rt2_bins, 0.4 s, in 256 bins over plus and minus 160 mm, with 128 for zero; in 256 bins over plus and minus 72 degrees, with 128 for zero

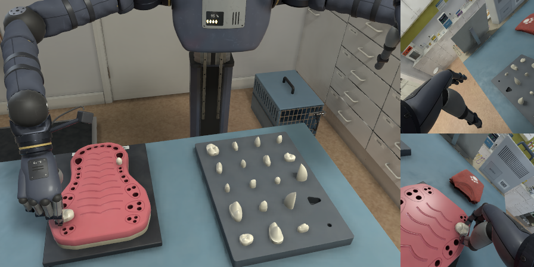R 626 -395 73, 0 0 -100, 98 22 0, 14, tips 15 26 124, 15 65 126, 7 45 64, -10 43 57, -22 42 52. L 545 274 325, 0 0 -100, -100 0 0, 96, tips 15 12 123, 21 -106 124, 4 -106 125, -13 -107 122, -28 -104 102. Base. Camera 1133 -159 682, -77 8 -63, 8 100 2

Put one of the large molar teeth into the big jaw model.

0 128 128 131 128 128 128 209 128 120 129 127 137 130 128 128 128 128 128 128 128 128 128 128 128 128 128 128 128 0 128 128 128 128 128 128 128 128 128 128 128 128 128 128 128 128 128 128
